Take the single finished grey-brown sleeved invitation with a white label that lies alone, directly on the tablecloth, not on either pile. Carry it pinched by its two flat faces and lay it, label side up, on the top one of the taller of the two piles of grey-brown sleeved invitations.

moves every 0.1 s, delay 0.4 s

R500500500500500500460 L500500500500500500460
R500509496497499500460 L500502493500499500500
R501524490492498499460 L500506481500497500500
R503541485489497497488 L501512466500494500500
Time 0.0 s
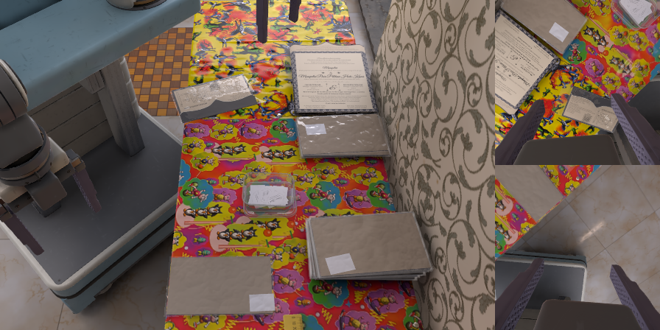C553 R438639325500600500430500428080e403523362 L515641436500600500430500428080e468521444

R505555482487497494500 L501516453500491500500
R505552486490497492500 L501516454500491500500
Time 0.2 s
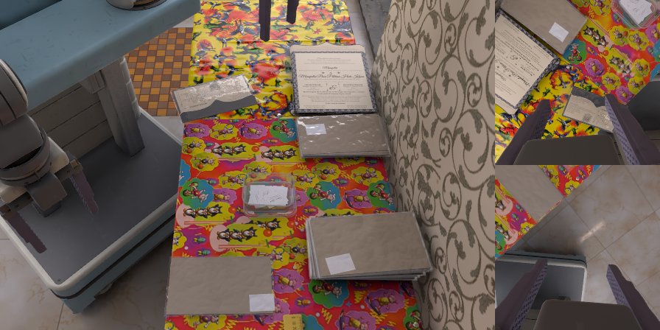C553 R438640325500600500430500428056e402523362 L515641436500600500430500428050e468521444

R505539492494498492500 L500512464500493500500
R504524497498499493500 L500508477499496500500
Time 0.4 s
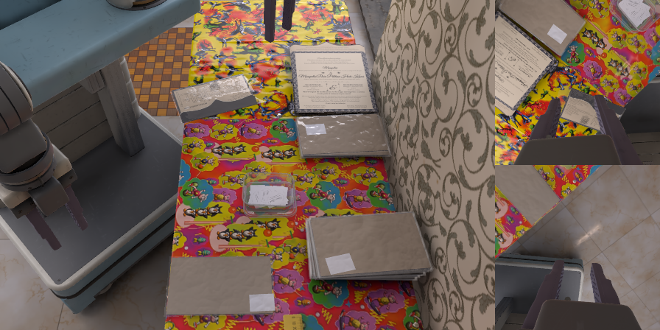C553 R438644323500600495431497427030e404524361 L515642433500600500432500427040e469522443

R503517499500500495500 L500506484499497500500
R502515499500501496500 L500505486
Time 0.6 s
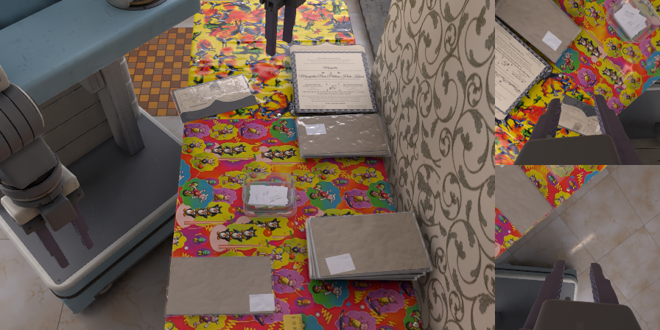C553 R439653320504599488432493427030e408526357 L515645425500600501436500423040e472523440

R501515496499501496500 L500504486500498500500
R501514497499501496500 L500504487500498500500
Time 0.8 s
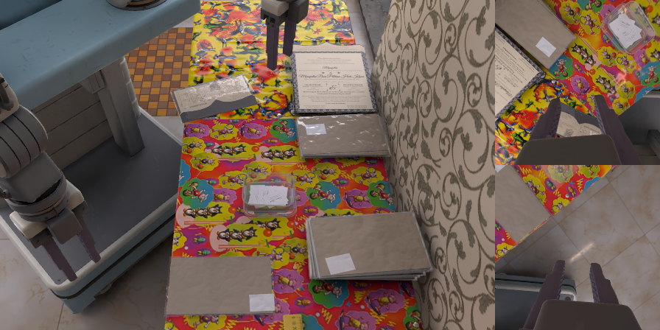C553 R440659319508599485433494426030e412530352 L516647419500600501439501421040e475524436

R502514499501500495500 L500504487500497500500
R503514501501500495500 L500505487
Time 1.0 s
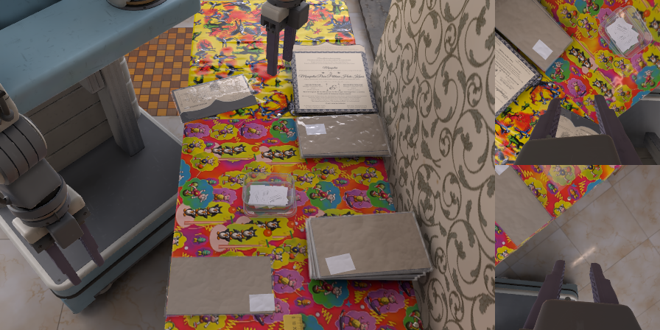C553 R441662319511598485433496426030e414531349 L516648417500600500440500420040e476525435

R504518501502501494500 L501506483500497500500
R506529501505503489500 L501511469500494500500
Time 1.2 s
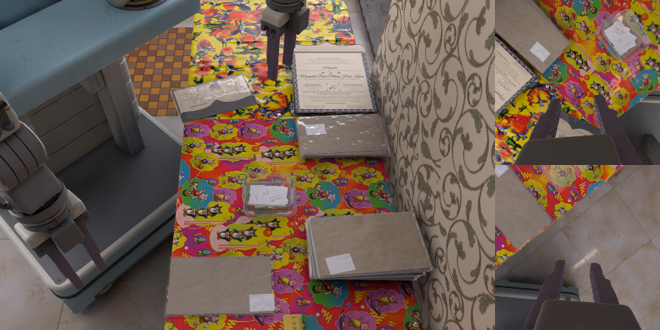C553 R441665318514598484432498427030e415534346 L516649414500600500441500419040e477525433

R508539503508506484500 L502516454499491500500
R509543505510508481500 L501520443499490500500
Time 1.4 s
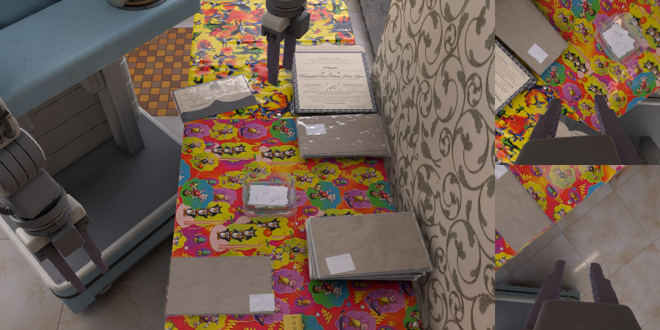C553 R441667318516598484432499427030e416534345 L516649412500600500442500418040e478526432

R510540508511509480500 L501521440499489500500
R510535509512509481500 L501521439500489500500
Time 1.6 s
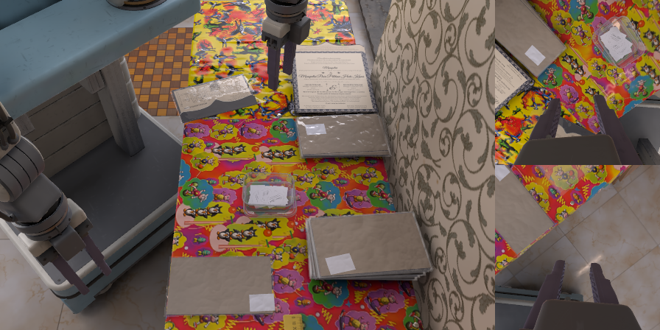C553 R442670318519597485432502427030e417536343 L516650410500600500444500417040e478526431

R509531510513510481500 L501521439500488500500
R508528510513510481500 L501521438500489500500
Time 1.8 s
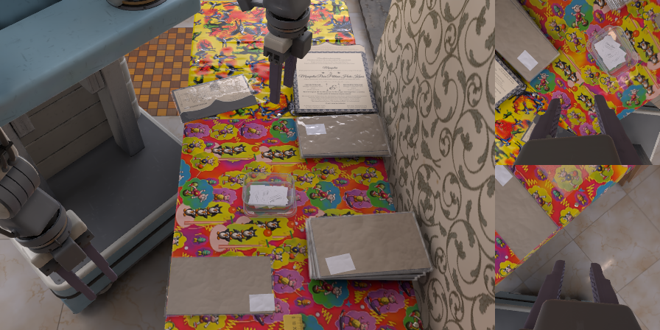C553 R443677318527596489430512430030e419541336 L516653402500600500448500415040e481528427

R507526510514510482500 L501521438499489500500
R507523510513510482500 L501521438499489500500
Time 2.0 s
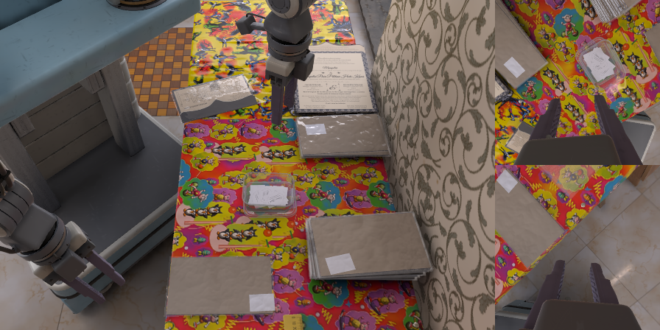C553 R445683320537592493428524434030e419549328 L517657392500600500453500412040e483532420

R507521510514511482500 L501521439499488500500
R506519510513511482500 L501521439499488500500
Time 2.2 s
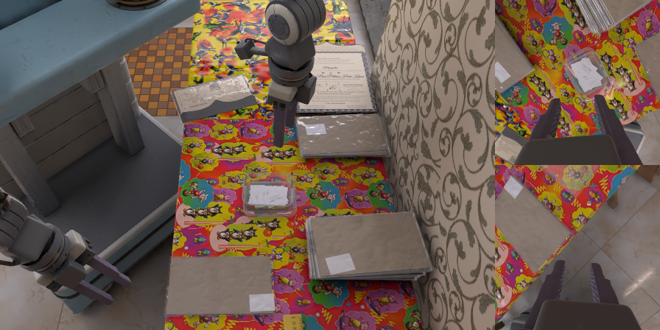C553 R446689321547588498428537441030e419557321 L517660382500600501459501409040e485536413

R506518510514511482500 L501523439499489500500
R506516510513511482500 L501526441499489500500
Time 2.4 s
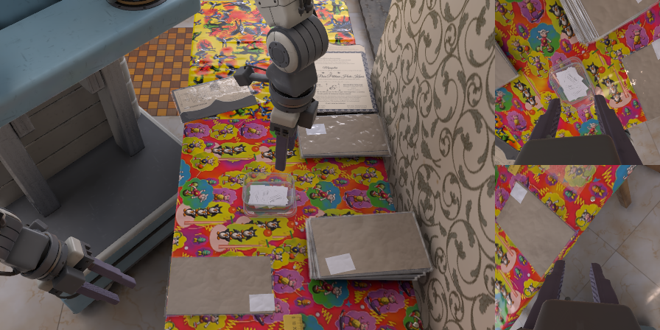C553 R448693323556583502429548448030e417565315 L517664371500600501465501406040e486541406

R505515509513510482500 L500531445500489500500
R505514509513510482500 L500539452500489500500
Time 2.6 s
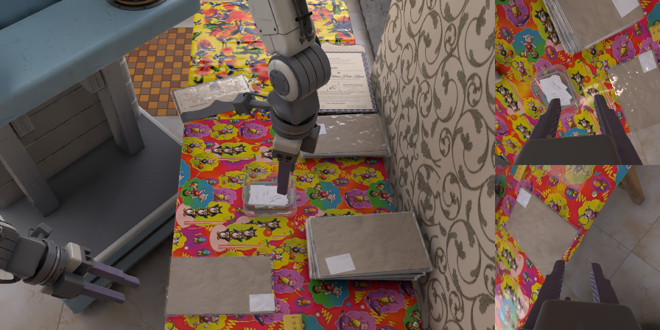C553 R449696325564577504432559457030e414573310 L517667361500600501472500404040e487546400

R504513509513510482500 L500548461500489499500
R504512509512510481500 L501555473499489499500
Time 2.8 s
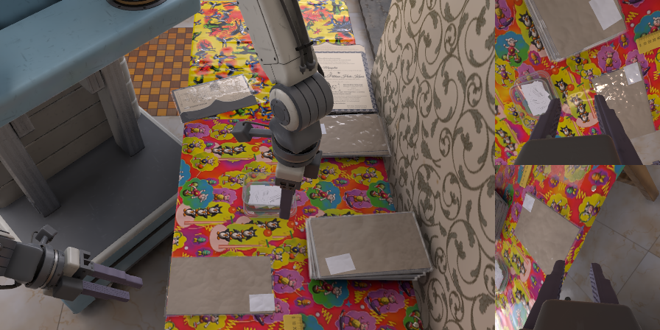C553 R450699326572570506436569466030e411582306 L518671351500600500478500403040e488553394

R504511509511509481500 L501557484499489499500
R503510508510508482500 L501552492499490500500
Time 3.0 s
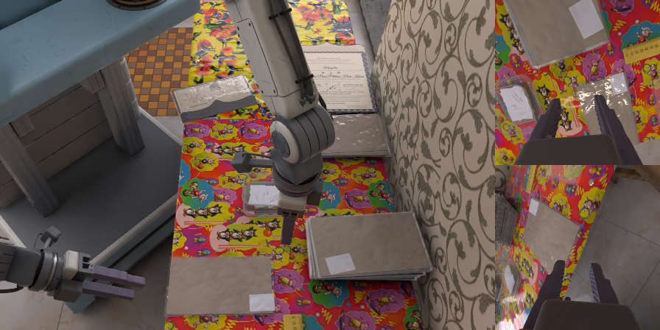C553 R451702328579561506442577475030e408591303 L518676342499600501484501401040e488560388

R502508506508506485500 L500541497499493500500
R501504504505504490500 L500525499499496500500
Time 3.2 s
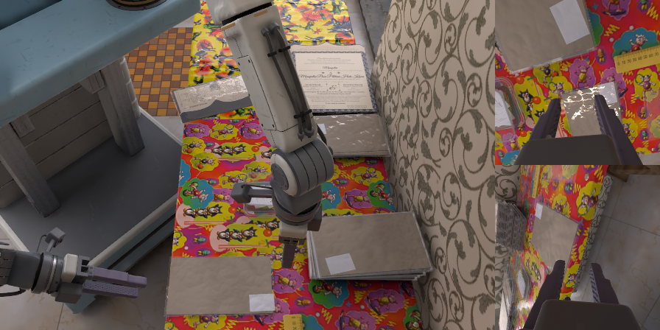C553 R451704329585553506449584484030e404599301 L518684336500600501490501400040e489570383

hold
hold
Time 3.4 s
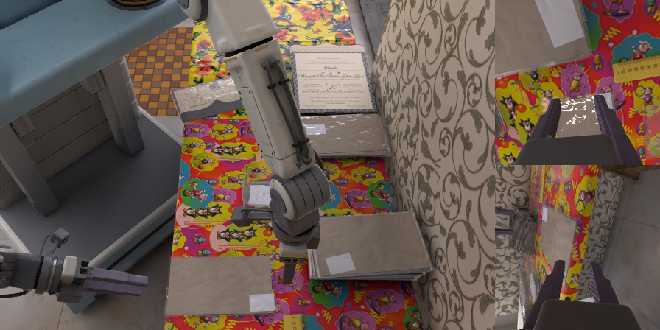C553 R452706330590543504458590492030e401609301 L518694333500600501497501400040e489579380

hold
hold
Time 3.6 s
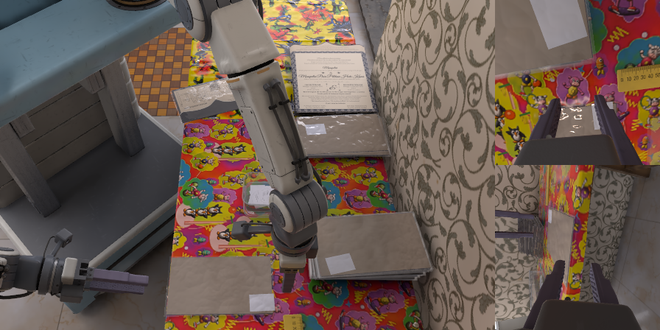C553 R452707331594535503465594498030e398616301 L518700333500600500501500400040e490585378

R506500500500500494500 L500507500
R511500500500500487500 L500514500
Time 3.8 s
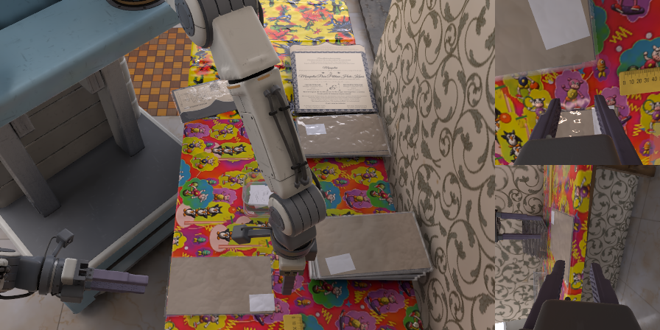C553 R452707332595532502468595499030e397619302 L518702333500600500502500400040e490587378

R516500500500500481500 L499519501
R516499501501500479500 L498517501
R514499501501500481500 L494511500
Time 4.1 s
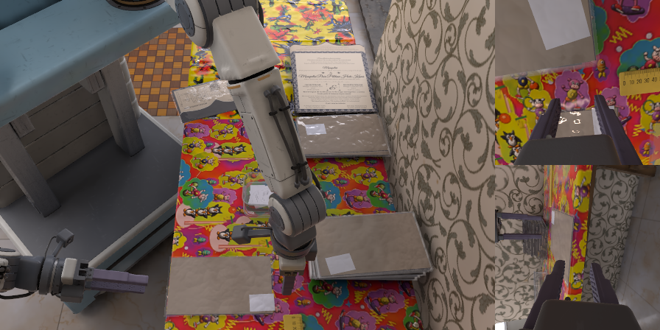C553 R452707332595532502468595499030e397620302 L518702333500600500502500400040e490587378

R512498502501500484500 L489506500
R508499501500500489500 L483502500
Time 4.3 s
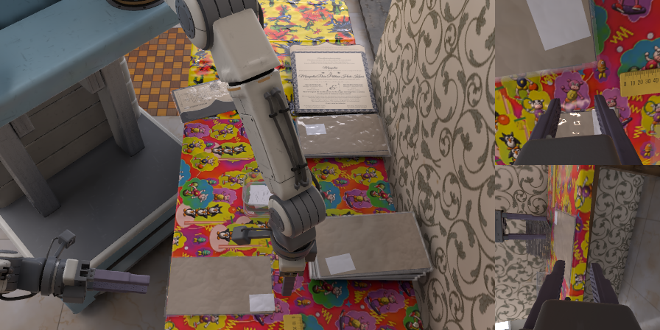C553 R454707332596527502473596499030e398623303 L518704333500600500502500400040e491589378

R504499501 L480500500
L480500500
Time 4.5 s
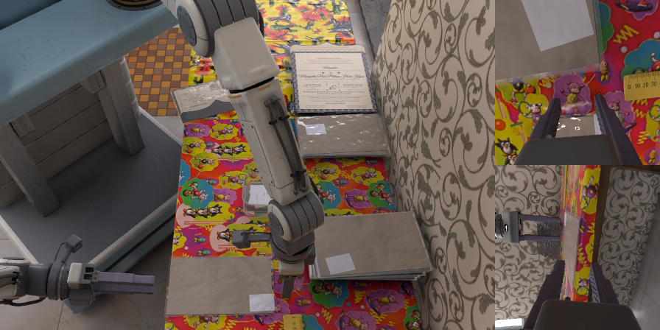C553 R457707332599515502485599499030e399629305 L518707333500600500502500400040e491591378

L483500500
L489500500
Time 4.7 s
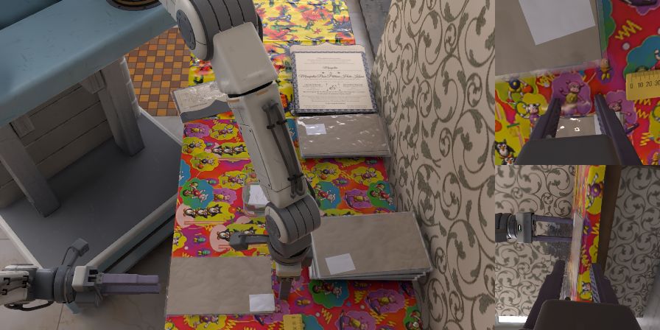C553 R459707332600505502495600500030e401634307 L516708333500600500502500400040e490592377

hold
hold
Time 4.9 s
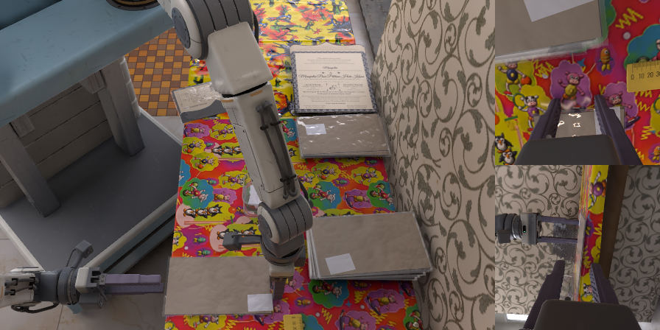C553 R460707332600501502499600500030e402637309 L513708333500600500502500400040e488591376

hold
hold
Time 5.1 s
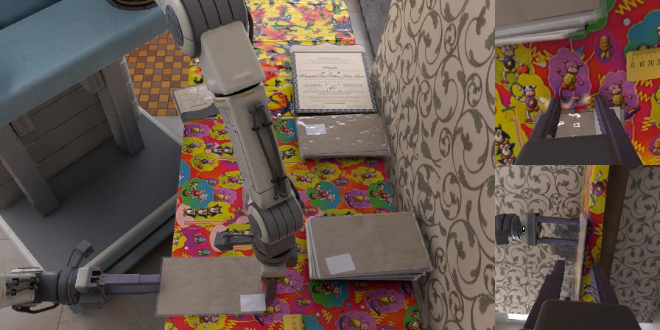C553 R460707332600500502500600500030e402637309 L510708333500600500502500400040e486589376

R500500500500500500470
hold
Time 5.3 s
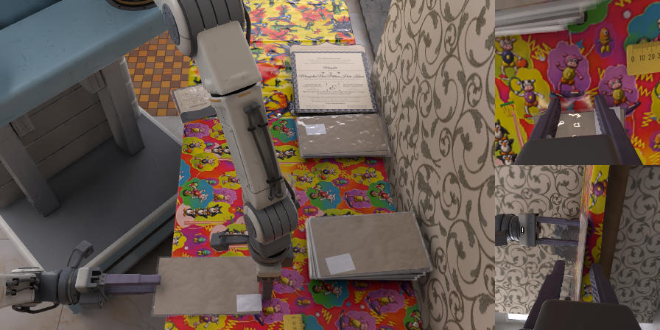C553 R460707332600500502500600500030e402637309 L509708333500600500502500400040e486589376

hold
hold
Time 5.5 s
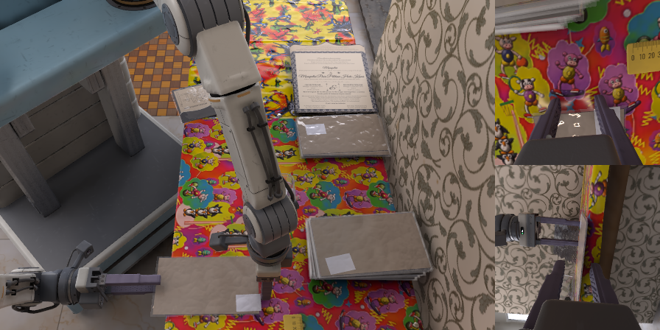C553 R460707332600500502500600500030e402637309 L509708333500600500502500400040e486589375

R500498500 L500494500
R500494500 L501483500
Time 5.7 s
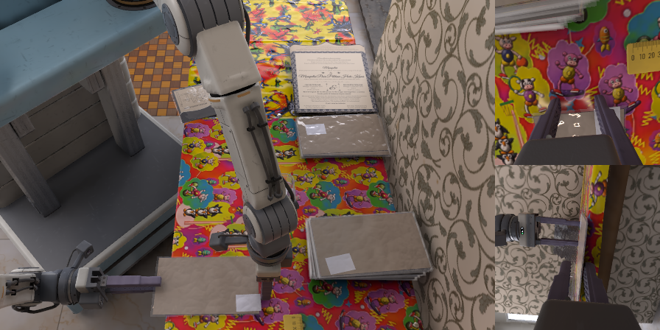C553 R460707332600500502500600500002e402637309 L509708333500600500502500400040e486589375

R500488500 L502466501
R500481500 L504449502
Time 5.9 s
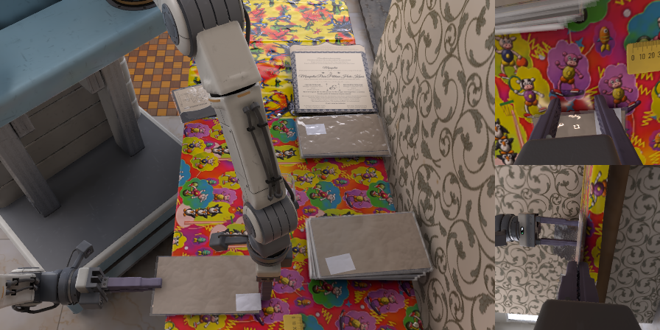C553 R460707332600500502500600500001e402637309 L509708333500600500502500400040e486589375

R501477500 L503440510
R502475500 L502439522
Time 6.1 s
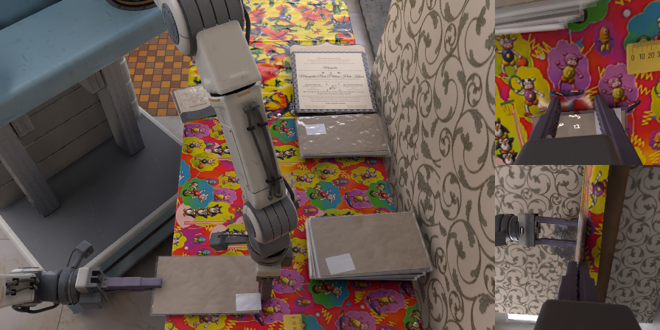C553 R460707332600500502500600500001e402637309 L509707333500600500502500400040e486588376

R503475500 L498448538
R504475500 L496462552
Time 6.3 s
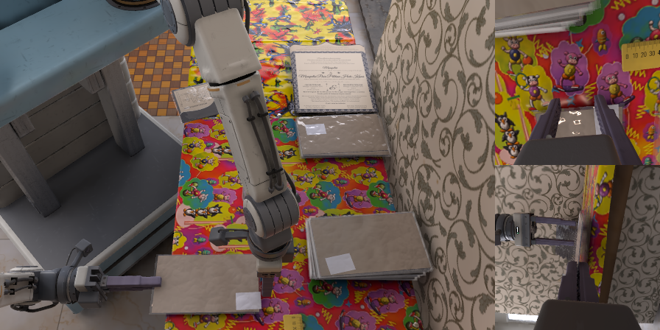C553 R460705332600500502500600500001e402636308 L509702333500600500502500400040e486585376

R506475500 L493477562
R508475500 L491488568
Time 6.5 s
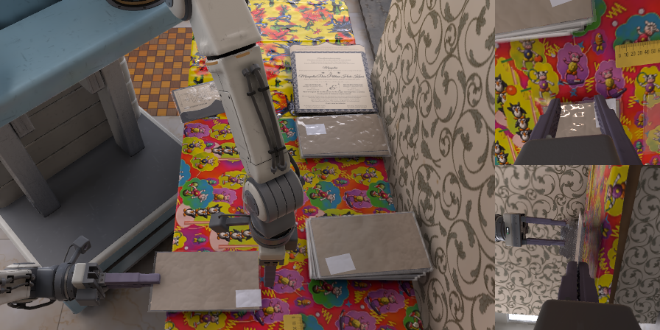C553 R460701332600500502500600500001e402633307 L510692335500600499502499400040e486577378

R510476500 L491493571
R512477500 L490495572
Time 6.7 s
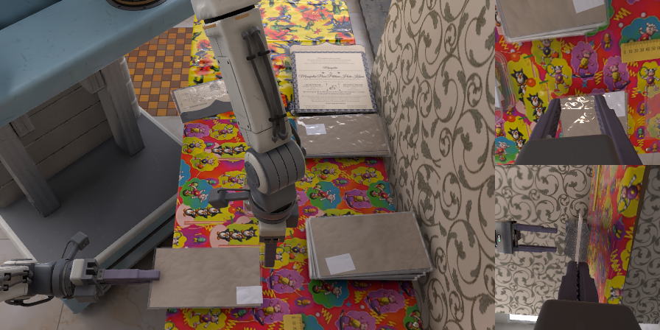C553 R461697332600500502500600500001e403629306 L510683341500600499502499400040e485567382

R515480501 L490496572
R517482501 L490497571
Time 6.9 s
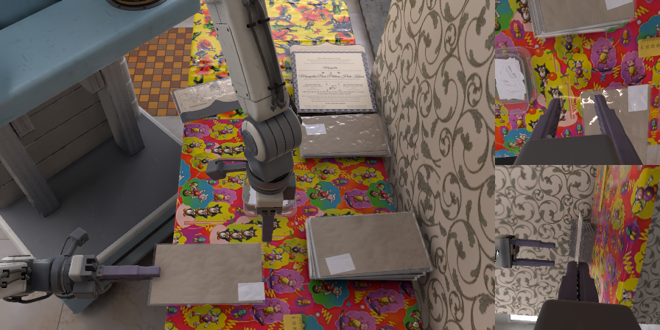C553 R462693332600500502500600500001e405625305 L508680351500600499502499400040e485559387

R518485501 L491497566
R517489501 L492497556
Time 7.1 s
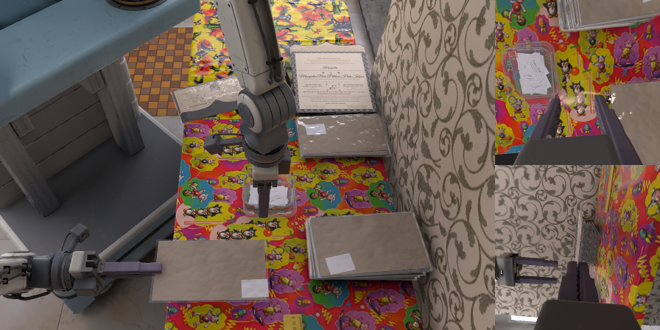C553 R464688332600500502500600500001e409620305 L507678366500600499502499400040e486550395

R513493500 L494498540
L496499523
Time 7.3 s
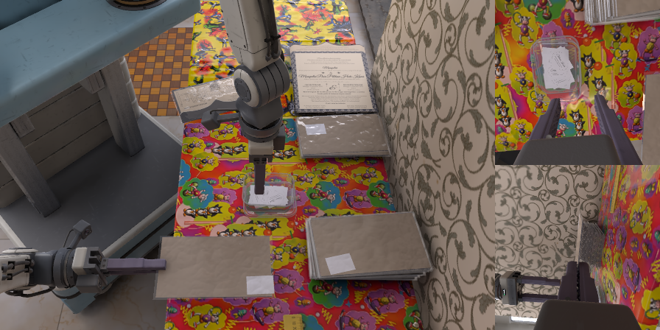C553 R466686332600500502500600500001e410618305 L505678375500600499502499400040e486548397

hold
hold
